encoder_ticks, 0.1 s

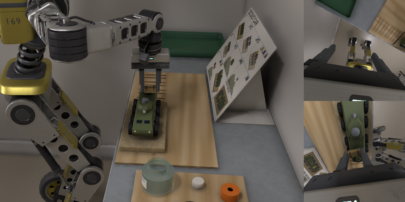R joints 117 78 -118 124 -87 85 142, 345 -322 122, 1 0 -100, -99 12 -1, 36. L joints 140 44 -100 115 -47 98 -109, 306 152 342, 0 0 -100, 0 -100 0, 110. Torso joints 372. Base. Camera 178 -1336 662, 15 86 -50, 99 -16 1
3374,2935,707,3462,1058,3017,3662,36,3638,2549,911,3356,1510,3163,808,110,372,0,0,2048

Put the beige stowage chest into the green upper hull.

3366,2959,704,3481,1046,3019,3724,29,3638,2549,911,3356,1509,3163,808,110,372,0,0,2048
